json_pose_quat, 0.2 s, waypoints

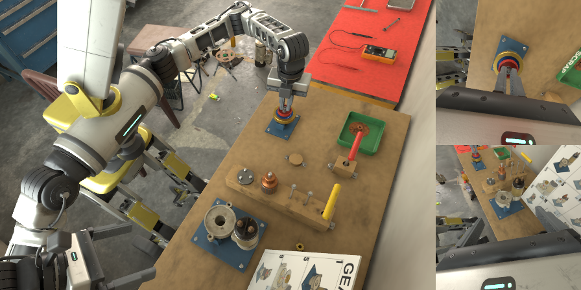R 313 -243 216, 47 67 -58, 88 -40 25, 110. L 418 312 92, 0 0 -100, 100 10 0, 9. Base. Camera 559 -257 731, -34 46 -82, 88 46 -11
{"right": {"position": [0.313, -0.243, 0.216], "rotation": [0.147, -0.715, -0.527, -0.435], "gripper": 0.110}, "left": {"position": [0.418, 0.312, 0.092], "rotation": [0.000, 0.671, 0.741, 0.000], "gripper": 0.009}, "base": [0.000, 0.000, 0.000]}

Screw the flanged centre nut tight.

{"left": {"rotation": [0.000, 0.788, 0.616, 0.000], "gripper": 0.000}}
